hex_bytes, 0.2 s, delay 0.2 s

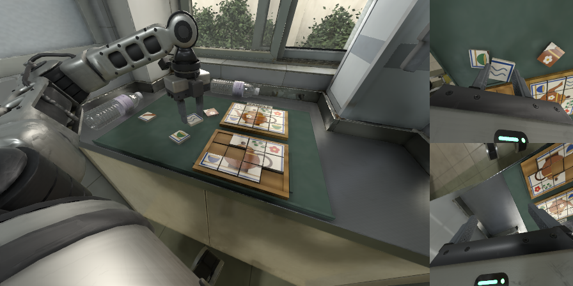R 285 39 157, 0 100 0, -82 0 57, 110. L -70 234 386, -1 100 1, 76 0 65, 46. Base. Head 34 42. Camera 300, 0 67 74, 100 0 0

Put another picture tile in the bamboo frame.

80080080080080080000062D82D82780680E5D2A25800800800800800
